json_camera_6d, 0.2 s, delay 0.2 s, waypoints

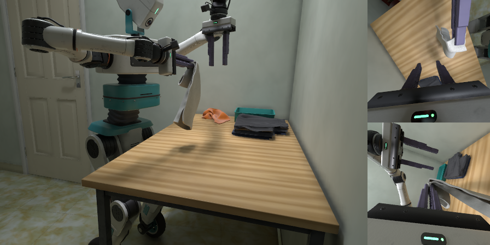R 26 -241 1000, 61 -2 79, 3 100 0, 6. L 140 -244 997, 1 99 13, -81 -7 59, 50. Base. Camera 1120, 2 -98 -22
{"right": {"position": [0.026, -0.241, 1.000], "rotation": [0.789, -0.024, -0.614, 0.032, 0.999, 0.001], "gripper": 0.006}, "left": {"position": [0.140, -0.244, 0.997], "rotation": [-0.591, 0.109, -0.799, -0.806, -0.074, 0.587], "gripper": 0.050}, "base": [0.000, 0.000, 0.000]}

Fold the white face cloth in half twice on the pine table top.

{"right": {"position": [0.026, -0.241, 0.999], "rotation": [0.789, -0.031, -0.614, 0.038, 0.999, -0.001], "gripper": 0.007}, "left": {"position": [0.154, -0.259, 1.007], "rotation": [-0.587, 0.016, -0.809, -0.805, -0.113, 0.582], "gripper": 0.050}, "base": [0.000, 0.000, 0.000]}
